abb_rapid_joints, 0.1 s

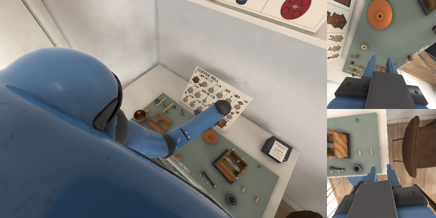R joints 40 -5 124 11 -108 -41, 366 -404 224, 25 2 -97, 9 -100 0, 32. L joints -16 18 87 -9 -112 -54, 508 123 179, -7 17 -98, -92 -38 0, 32. Torso joints 779. Base. Camera 82 46 932, 40 37 -84, 67 -74 0
T_ROB_R: MoveAbsJ [40.0,-5.2,124.2,10.8,-108.0,-40.6], vmax, fine, tool0;
T_ROB_R: g_MoveTo 31.7;
T_ROB_L: MoveAbsJ [-16.5,17.9,87.5,-9.0,-111.9,-54.0], vmax, fine, tool0;
T_ROB_L: g_MoveTo 31.7;
Set_torso [779.5];
Set_base [0.0,0.0,0.0];

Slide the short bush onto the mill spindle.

T_ROB_L: MoveAbsJ [-10.2,16.5,85.2,-13.4,-107.2,-67.7], vmax, fine, tool0;
Set_base [0.0,-0.1,0.0];
